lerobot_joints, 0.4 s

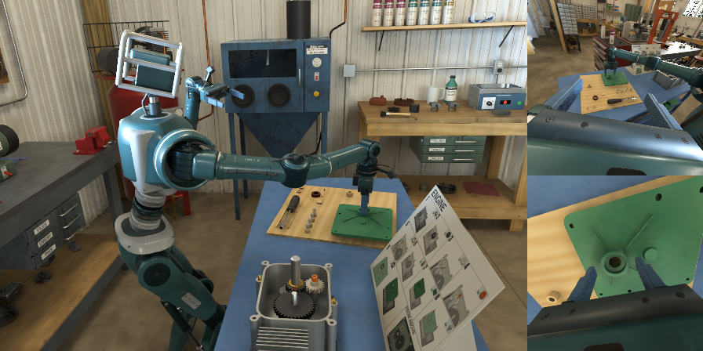R joints 80 30 -68 38 -108 93 53, 625 -356 64, 0 0 -100, -73 -68 -1, 69. L joints 47 40 6 132 -81 82 -3, 365 146 391, 41 -88 -24, -91 -39 -12, 110. Torso joints 391. Base. Camera -262 -1282 682, 44 82 -37, 88 -48 -4
{"right_j1.pos": 79.5, "right_j2.pos": 30.0, "right_j3.pos": -68.3, "right_j4.pos": 38.0, "right_j5.pos": -108.3, "right_j6.pos": 92.5, "right_j7.pos": 52.6, "right_grip.pos": 63, "left_j1.pos": 47.3, "left_j2.pos": 39.6, "left_j3.pos": 6.1, "left_j4.pos": 131.8, "left_j5.pos": -80.8, "left_j6.pos": 82.3, "left_j7.pos": -2.7, "left_grip.pos": 100, "t1.pos": 391.4, "forward.pos": 0.0, "left.pos": 0.0, "turn_left.pos": 0.0}

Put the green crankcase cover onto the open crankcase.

{"right_j1.pos": 77.9, "right_j2.pos": 29.7, "right_j3.pos": -68.5, "right_j4.pos": 37.4, "right_j5.pos": -108.4, "right_j6.pos": 90.5, "right_j7.pos": 52.4, "right_grip.pos": 63, "left_j1.pos": 47.3, "left_j2.pos": 39.6, "left_j3.pos": 6.1, "left_j4.pos": 131.8, "left_j5.pos": -80.8, "left_j6.pos": 82.3, "left_j7.pos": -2.7, "left_grip.pos": 100, "t1.pos": 391.4, "forward.pos": 0.0, "left.pos": 0.1, "turn_left.pos": 0.0}
